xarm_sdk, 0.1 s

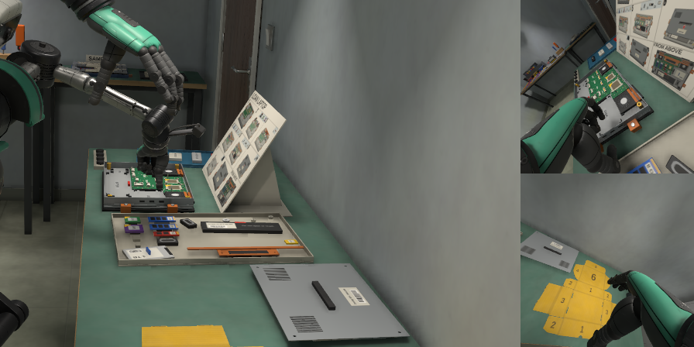R 438 -195 444, 0 0 -100, 100 0 0, 96, tips 15 -12 123, 21 106 124, 4 106 125, -13 107 122, -28 104 102. L 336 561 78, 1 1 -100, 27 -96 -1, 31, tips 16 -15 108, 16 -78 109, 6 -44 74, -10 -40 66, -21 -39 60. Base. Camera 681 -1266 658, -5 96 -27, 99 7 8
right.set_servo_cartesian([438.0, -195.4, 443.7, -180.0, 0.1, 90.0])
right.set_gripper_position(850)
right.move_thumb(15.0, -12.0, 123.1)
right.move_index(21.1, 105.6, 124.2)
right.move_middle(3.9, 106.3, 125.3)
right.move_ring(-12.5, 106.7, 121.6)
right.move_little(-28.1, 104.4, 102.2)
left.set_servo_cartesian([336.3, 560.6, 78.4, -179.5, -0.9, 15.5])
left.set_gripper_position(275)
left.move_thumb(15.8, -14.6, 108.5)
left.move_index(15.8, -77.8, 109.0)
left.move_middle(5.8, -43.6, 74.2)
left.move_ring(-9.6, -40.4, 66.1)
left.move_little(-21.4, -38.7, 59.7)
base.move(0.0, 0.0, 0.0)

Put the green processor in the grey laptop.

right.set_servo_cartesian([437.9, -195.5, 443.7, -180.0, 0.1, 90.0])
left.set_servo_cartesian([312.1, 504.2, 73.9, -179.5, 0.1, 16.5])
left.set_gripper_position(241)
left.move_thumb(15.9, -17.8, 107.2)
left.move_index(15.7, -75.8, 108.0)
left.move_middle(6.2, -43.1, 74.6)
left.move_ring(-9.6, -40.6, 65.4)
left.move_little(-21.2, -38.7, 59.8)
base.move(0.1, -0.1, 0.0)
